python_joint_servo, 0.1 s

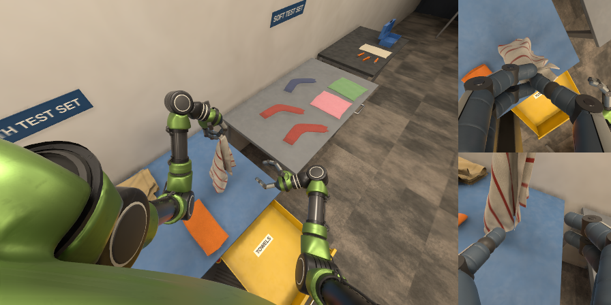R joints -3 9 86 62 -111 -9, 528 13 1098, 31 89 -33, 92 -19 34, 66, tips 0 -42 145, 12 41 147, -12 41 146. L joints 15 18 124 53 -109 131, 538 236 1264, 21 -12 -97, 41 -89 20, 0, tips 0 4 142, 12 -6 144, -12 -5 144. Torso joints 828. Base. Head 20 55. Camera 102 25 1823, 54 20 -82, 34 -94 0
right.servo_j([-0.046, 0.161, 1.495, 1.074, -1.936, -0.160])
right.gripper.move(0.066)
right.move_thumb(0.000, -0.042, 0.145)
right.move_index(0.012, 0.041, 0.147)
right.move_middle(-0.012, 0.041, 0.146)
left.servo_j([0.270, 0.306, 2.161, 0.925, -1.908, 2.278])
left.gripper.move(0.000)
left.move_thumb(0.000, 0.004, 0.142)
left.move_index(0.012, -0.006, 0.144)
left.move_middle(-0.012, -0.005, 0.144)
torso.move(0.828)
base.move(0.000, 0.000, 0.000)
head.move(0.349, 0.959)

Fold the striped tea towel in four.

right.servo_j([-0.093, 0.226, 1.392, 1.085, -1.946, -0.113])
right.gripper.move(0.057)
right.move_thumb(0.000, -0.034, 0.145)
right.move_index(0.012, 0.036, 0.147)
right.move_middle(-0.012, 0.035, 0.146)
left.move_thumb(0.000, -0.018, 0.128)
left.move_index(0.012, 0.011, 0.135)
left.move_middle(-0.012, 0.011, 0.135)
